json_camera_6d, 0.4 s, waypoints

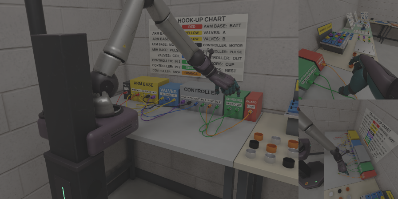R 364 -29 1118, 32 70 64, 81 15 -57, 55, tips 15 -1 124, 15 95 125, 6 44 74, -10 41 65, -21 39 60. Base. Camera 509, -4 -96 -29
{"arm": {"position": [0.364, -0.029, 1.118], "rotation": [0.492, -0.696, 0.523, 0.811, 0.149, -0.565], "gripper": 0.055, "thumb": [0.015, -0.001, 0.124], "index": [0.015, 0.095, 0.125], "middle": [0.006, 0.044, 0.074], "ring": [-0.010, 0.041, 0.065], "little": [-0.021, 0.039, 0.060]}, "base": [0.000, 0.000, 0.000]}

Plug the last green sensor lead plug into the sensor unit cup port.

{"done": true}
